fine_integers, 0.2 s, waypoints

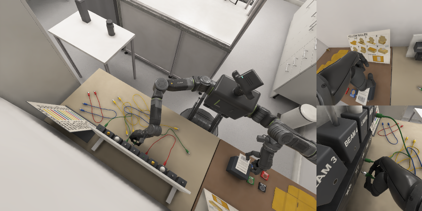R 664 -416 42, 50 12 -86, -4 -99 -16, 1, tips 19 35 106, 19 57 108, 7 45 63, -10 43 56, -22 42 51. L 468 178 321, 16 -23 -96, -82 -57 0, 12, tips 17 -28 106, 17 -66 108, 7 -43 74, -10 -40 66, -22 -39 59. Base. Camera 812 -245 1105, -42 -16 -89, -53 85 9
66362,-41650,4160,-28942,1167,-7704,104,1887,3478,10601,1872,5660,10794,672,4505,6293,-1024,4339,5580,-2248,4154,5099,46808,17770,32067,26457,-13825,3808,1192,1710,-2784,10638,1732,-6609,10779,658,-4344,7372,-998,-4005,6584,-2170,-3933,5921,0,0,0

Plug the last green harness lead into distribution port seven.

66295,-41702,4099,-28974,925,-7486,0,2071,5312,9525,2272,3762,9394,672,4507,6243,-1047,4267,5601,-2214,4147,5118,46814,17785,32063,26455,-13824,3811,1233,1712,-2777,10639,1704,-6593,10768,658,-4350,7388,-1000,-4006,6561,-2149,-3933,5923,10,1,0
